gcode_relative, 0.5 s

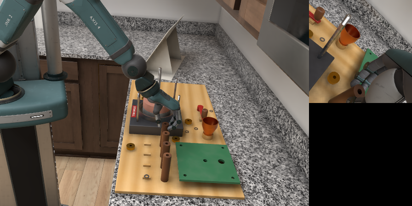R 260 512 1015, 0 0 -100, 39 92 0, 15, tips 15 30 124, 24 59 125, 6 61 125. Base. Camera 1015 179 1556, -82 31 -49, 31 95 8

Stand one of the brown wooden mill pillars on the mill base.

G91 G1 X-0.4 Y-0.2 Z31.8 A0.0 B0.0 C0.0 S0.5
